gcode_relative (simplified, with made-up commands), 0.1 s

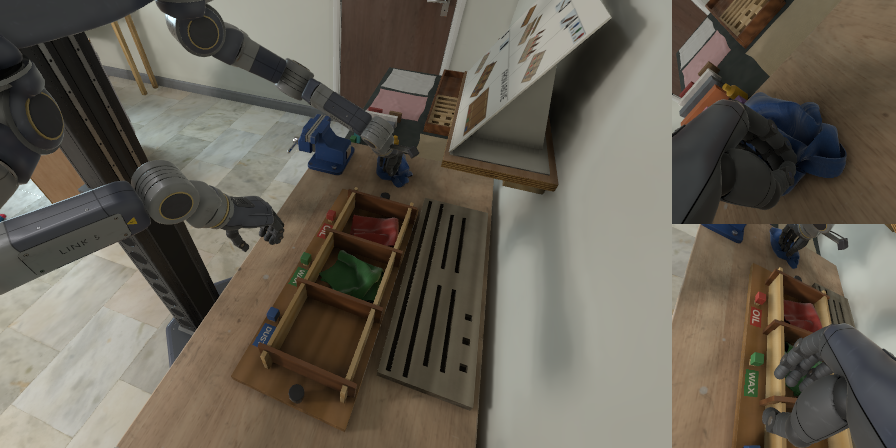R 356 -97 213, 0 0 -100, 40 92 0, 30, tips 15 24 124, 21 69 125, 4 70 125, -13 70 122, -28 72 109. L 525 437 31, 0 0 -100, -21 -98 0, 0, tips 16 -47 120, 21 -57 123, 4 -58 123, -12 -58 122, -28 -59 109. Base. Camera 653 -437 720, -23 64 -74, 94 35 1

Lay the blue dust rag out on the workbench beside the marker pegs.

T1 G91 G1 X0.0 Y0.0 Z0.0 A0.0 B0.0 C0.0 S30.5
T2 G91 G1 X-0.2 Y-0.3 Z0.1
T2 M100 (thumb) 0.3 -1.4 -0.1
T2 M100 (index) -0.4 0.9 0.1
T2 M100 (little) 0.0 1.0 0.0
